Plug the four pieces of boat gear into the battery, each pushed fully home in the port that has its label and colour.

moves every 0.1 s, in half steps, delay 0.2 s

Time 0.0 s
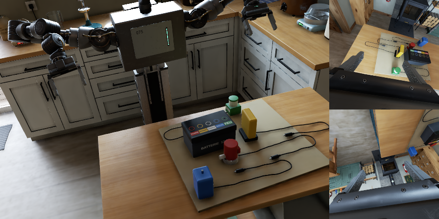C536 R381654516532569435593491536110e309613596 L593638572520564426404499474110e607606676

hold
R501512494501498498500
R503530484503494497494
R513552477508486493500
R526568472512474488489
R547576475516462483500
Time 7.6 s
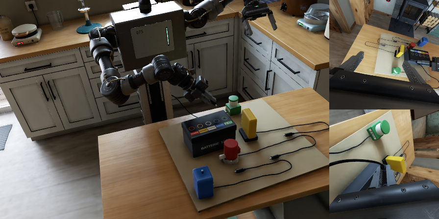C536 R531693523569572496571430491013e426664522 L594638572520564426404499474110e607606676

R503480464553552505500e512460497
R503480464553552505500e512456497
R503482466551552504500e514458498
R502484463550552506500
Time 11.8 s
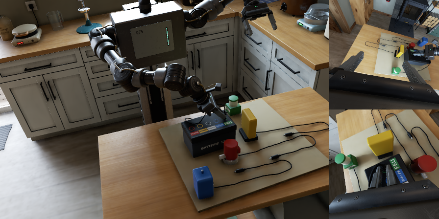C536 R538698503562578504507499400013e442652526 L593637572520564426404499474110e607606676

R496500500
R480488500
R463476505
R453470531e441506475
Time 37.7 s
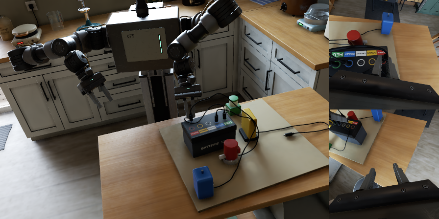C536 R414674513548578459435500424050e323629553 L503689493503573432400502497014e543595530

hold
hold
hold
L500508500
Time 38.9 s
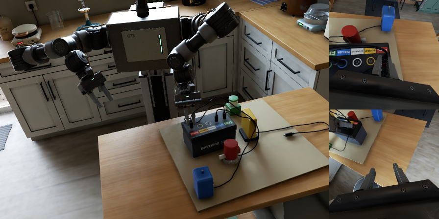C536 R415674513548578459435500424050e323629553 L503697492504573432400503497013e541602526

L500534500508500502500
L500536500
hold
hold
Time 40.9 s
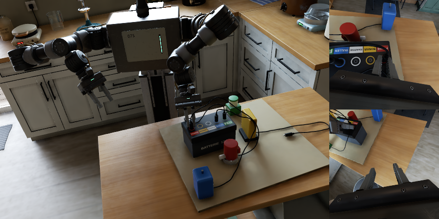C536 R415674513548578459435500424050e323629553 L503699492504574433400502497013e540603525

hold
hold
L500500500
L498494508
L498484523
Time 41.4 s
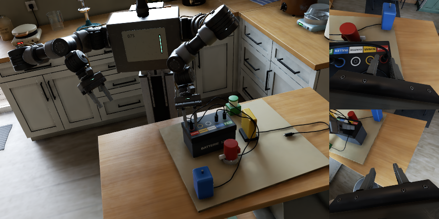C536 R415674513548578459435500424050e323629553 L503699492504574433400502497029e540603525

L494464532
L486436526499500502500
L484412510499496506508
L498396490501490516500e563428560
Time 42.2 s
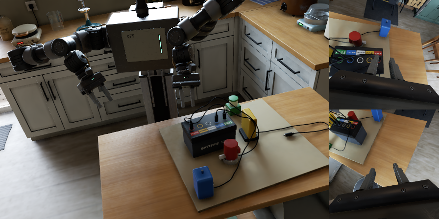C536 R414674513548578459435500424050e323629553 L502673494499574433401488488029e548585538

L579446477509470548500e632542572
L590464491511470547500e625554578
L599480506514470546500e619566581
L601496520514470546500e608574585
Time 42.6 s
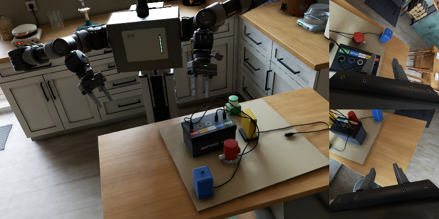C536 R414674513548578459435500424050e323629553 L517659488486576437416457466046e577589553

L598510530517470545500
L596522536519470544500
L591528536522470543500
L590534535522470543500
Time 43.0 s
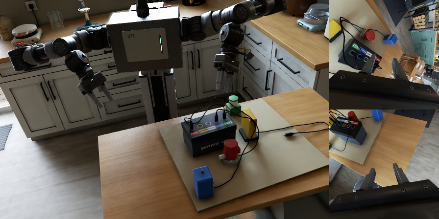C536 R415674513548578459435500424050e323629553 L538659492474577441444438445046e600604571

L590538535523470541500
L591542533525470540500
L590542530527470541500
L589544526528470539500
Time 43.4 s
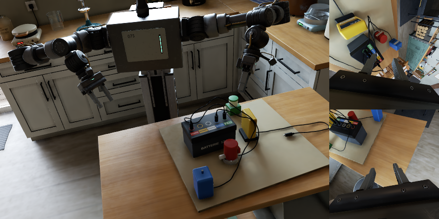C536 R415674513548578459435500424050e323629553 L554665499463576446474436428046e613624587

L588546519529470538500
L588548514532472537500
L591552509533472537500
L589552504534472536500
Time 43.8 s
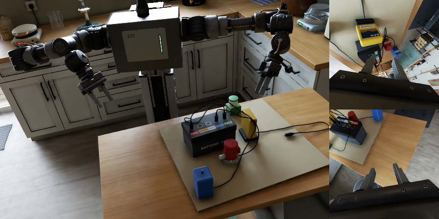C536 R415674513548578459435500424050e323629553 L573675504452574452508449414046e616637598

L589554499535474534500
L590558495534474531500
L588562490528478524500
L582566485521486516500
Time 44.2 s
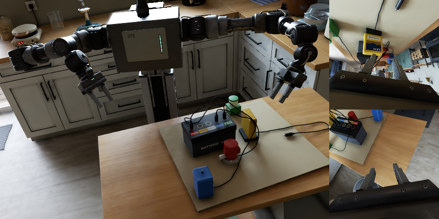C536 R415674513548578459435500424050e323629553 L595687506440570460539482410046e616637595

L569566484514492509500
L550564483505496503500
L532558484e480532447
L514548489
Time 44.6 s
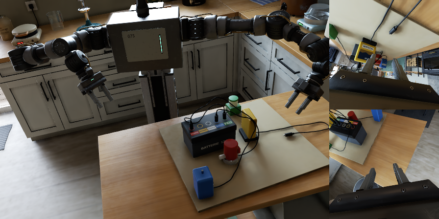C536 R415674513548578459435500424050e323629553 L611701503436568464548500413046e611634578

L502534492
L500516496
hold
hold
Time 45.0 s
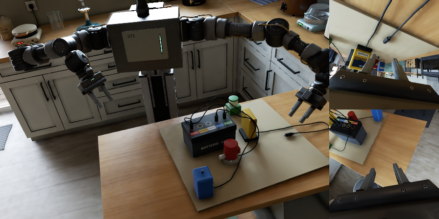C536 R415674513548578459435500424050e323629553 L613710501436568464548499413046e608640571

L494524495502504501487
L489548490502506501500
L484562488503508499500
L484560491501508498500
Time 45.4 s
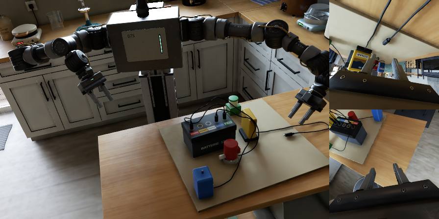C536 R415674513548578459435500424050e323629553 L612713500435568465547500412043e607641569

L484548492500506500500
L489536495
L491526496
L495520497
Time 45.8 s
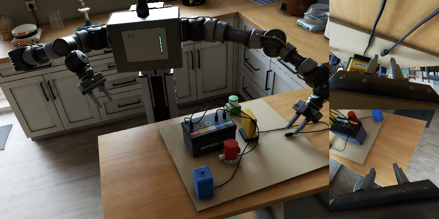C536 R415674513548578459435500424050e323629553 L610723498434568469543500410033e604649563

L496510498
hold
hold
L500498500500500500467
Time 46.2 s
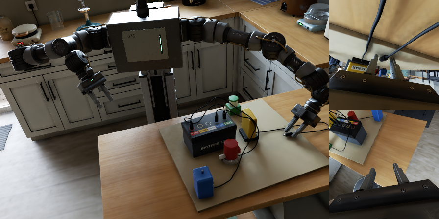C536 R415674513548578459435500424050e323629553 L608728497434568469543501410033e603652563

hold
hold
hold
hold
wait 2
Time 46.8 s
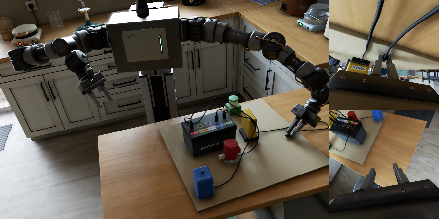C536 R415674513548578459435500424050e323629553 L608728497434568469543501410013e603652563

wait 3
L498478495
L492454488
L481428480
L465410475
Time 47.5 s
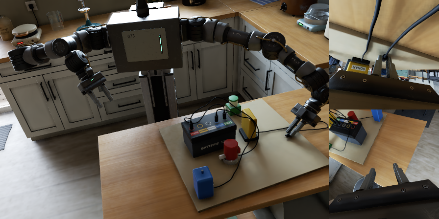C536 R415674513548578459435500424050e323629553 L608727497434568469543501410013e603651563

L450400470
L437400469499502497500
L428404469491506491500
L424410469482512483500
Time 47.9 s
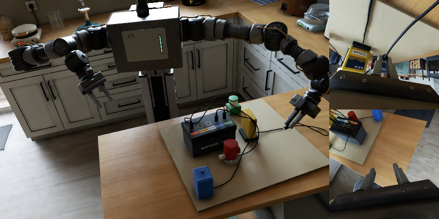C536 R415674513548578459435500424050e323629553 L602709492434568469543500410013e605639564

L422414473472518474500
L422422477467522467500
L422428479464524464500e511474529
L416430481464526459500
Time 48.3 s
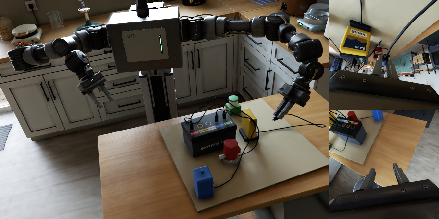C536 R415674513548578459435500424050e323629553 L586690485440572465535485408013e608632571

L415436487468526459500
L411438492469526457500
L411444496472526456500
L410446500474528455500
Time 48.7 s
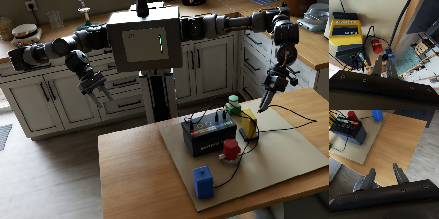C536 R415674513548578459435500424050e323629553 L569675482455578456509455411013e609626575

L407450506477528454500e465440462
L403454510480528453500
L402460516482528452500
L399466519483530450500
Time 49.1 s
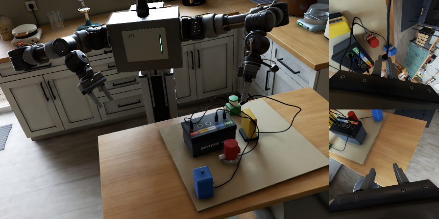C536 R415674513548578459435500424050e323629553 L550664482471580448475441423013e604616569

L401478525487530452500e414416443
L402488530490528451500e396400450
L409504535491526452500e379396457
L419518537492524455500e370408462
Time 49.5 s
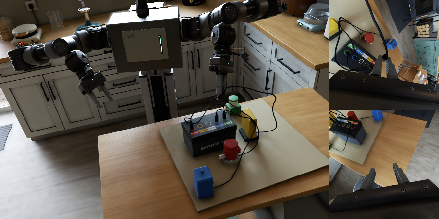C536 R415674513548578459435500424050e323629553 L529657486488581442440448439013e589601557

L436536539495522458500e372434463
L453552535499520460500e369450464
L469566530501520461500e375476460
L482574525502520463500e382500454
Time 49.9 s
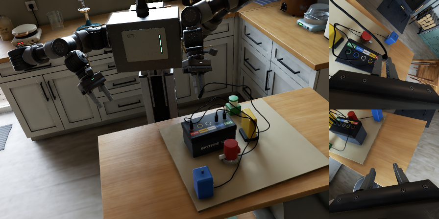C536 R414674513548578459435500424050e323629553 L512660493505578438416469455013e563582548

L492578516502516468500e390514456
L501580507501512474500e404526456
L510578498501508483500e436544457
L514570489501506489500e471554458
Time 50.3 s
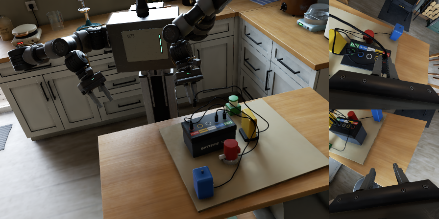C536 R415674513548578459435500424050e323629553 L508675498517575436406493467013e538580540

L516554483
L515536483
L509518491
hold
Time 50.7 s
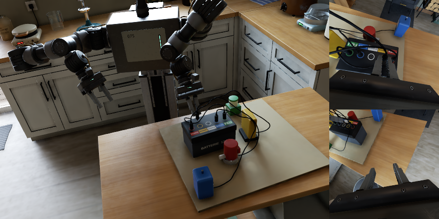C536 R414674513548578459435500424050e323629553 L510690496521574436404502471013e530590531

L499498502
hold
hold
hold
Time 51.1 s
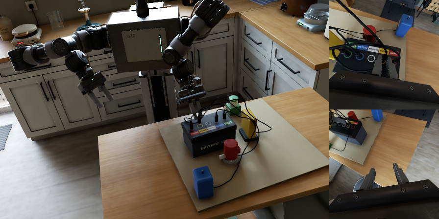C536 R414674513548578459435500424050e323629553 L511692495521574436404502471013e531592530

hold
hold
hold
hold
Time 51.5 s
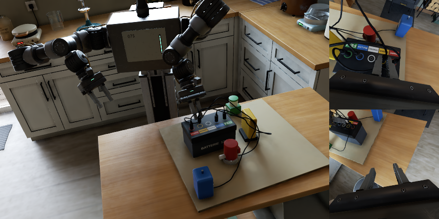C536 R415674513548578459435500424050e323629553 L511692495521574436404502471013e532592530

hold
hold
hold
L503506499
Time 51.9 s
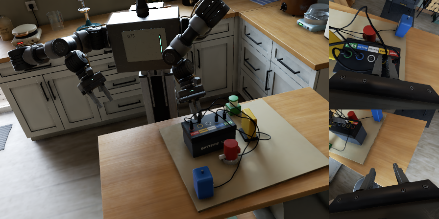C536 R415674513548578459435500424050e323629553 L511692495521574436404502471013e532592530

L503512499500498500500
L503516499
L500516500
L500518500
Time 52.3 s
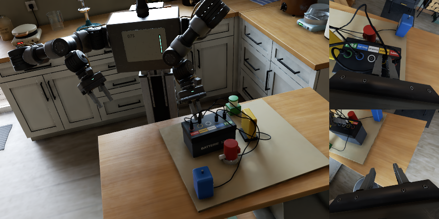C536 R415674513548578459435500424050e323629553 L512693495521574436404502471013e531593529

L502520501
L502524501502500501500
L501528498506500501500
L501532498508500502500
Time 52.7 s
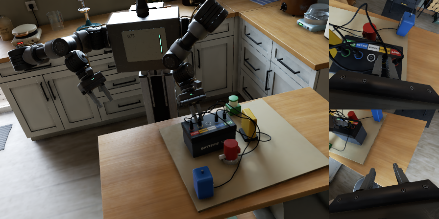C536 R414674513548578459435500424050e323629553 L512696495521574436405502470013e530596527

L503536499
L503538499
L503534499510500502500
hold
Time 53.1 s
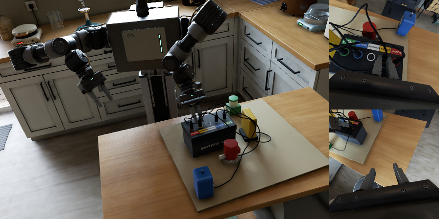C536 R414674514548578459435499424050e323629553 L512698495522573435405502470013e530598526

hold
L501516498504500500500
L498508499501500498500
L498502499
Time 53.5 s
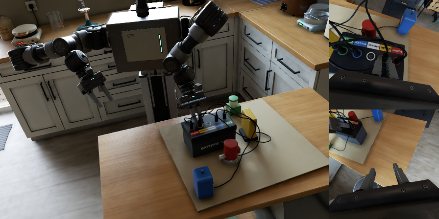C536 R414674514548578459435499424050e323630553 L512699495521574436405501470013e530599526

L498498499
L498496499
hold
hold
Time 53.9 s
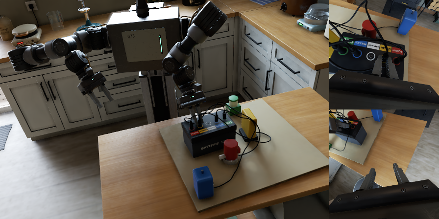C536 R415674513548578459435500424050e323629553 L512699495522574436405502470013e529599526

L500500500500500500500
hold
hold
hold
L500500500500500500516
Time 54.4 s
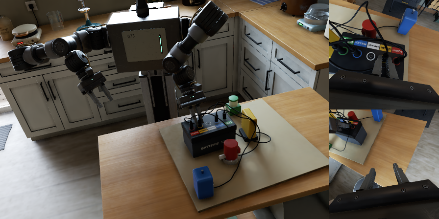C536 R415674513548578459435500424050e323629553 L512699495522574437405502470013e530599526

hold
hold
hold
L499498502
L496490514498500499500
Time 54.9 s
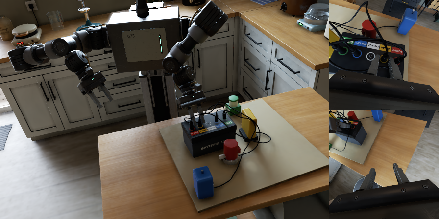C536 R414674513548578459435500424050e323629553 L511699495522574437405502470029e530599526

L488478530
L470464541
L451450544500500500508e419432542
L439434538e419414562
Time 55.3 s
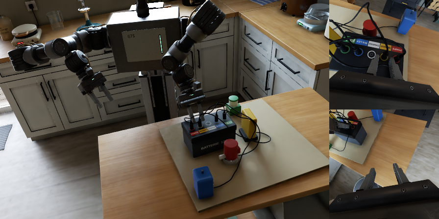C536 R415674513548578459435500424050e323629553 L511698497522574436405502470029e526596527

L432420528500500500511e441414570
L427422524
L432432524502500501504
L445446528
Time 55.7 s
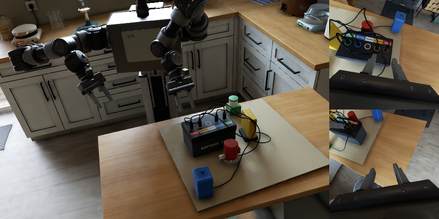C536 R414674513548578459435500424050e323630553 L500686505522574436405502470043e511581538

L461454533500500500500
L479464532
L494472528
L501484516
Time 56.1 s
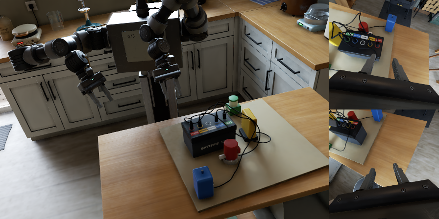C536 R415674513548578459435500424050e323629553 L487672511522574436405502470047e505571549

L502496505500500500503
hold
hold
hold
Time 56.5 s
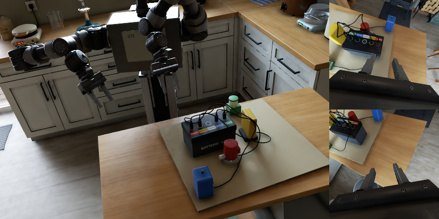C536 R415674513548578459435500424050e323629553 L486668515522574436405502470047e505567553

hold
hold
hold
hold
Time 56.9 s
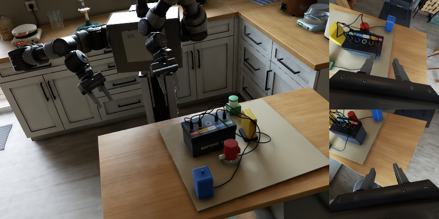C536 R414674513548578459435500424050e323629553 L486668515522574436405502470050e505567553

hold
hold
hold
hold
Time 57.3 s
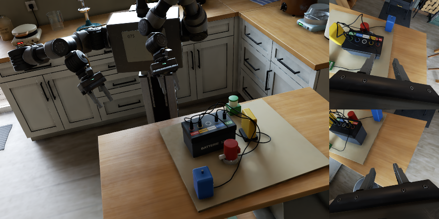C536 R415674513548578459435500424050e323629553 L486668515522574436405502470050e505567553

hold
hold
hold
hold
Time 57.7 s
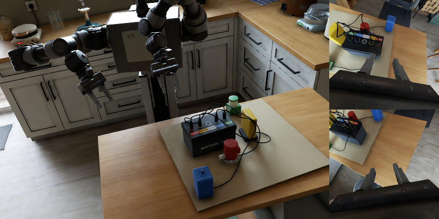C536 R415674513548578459435500424050e323629553 L486668515522574436405502470050e505567553

done
